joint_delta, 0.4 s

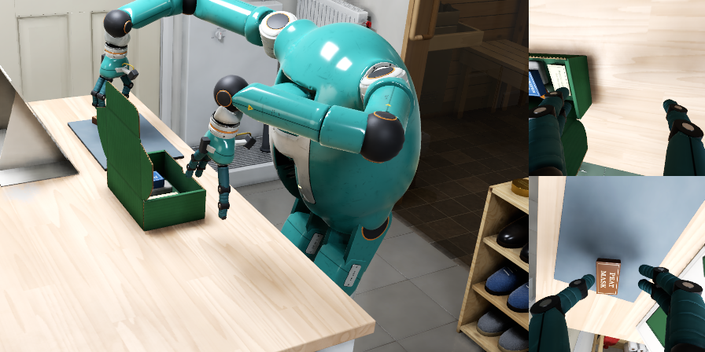R joints 74 87 -63 102 91 -87 8, 450 -408 91, 4 -9 -100, 90 43 0, 61, tips 0 -40 145, 12 38 146, -12 38 147. L joints 82 73 -60 109 97 -84 -36, 460 220 134, 10 -16 -98, 1 99 -16, 126, tips 0 75 145, 12 -74 147, -12 -74 146. Torso joints 478. Base. Camera 1115 1517 900, -47 -77 -44, -87 49 7

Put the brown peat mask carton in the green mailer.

R470535502461508521490501t500500500i500500500m500500500 L500500500499500499500500t500500500i500500500m500500500 B500500500
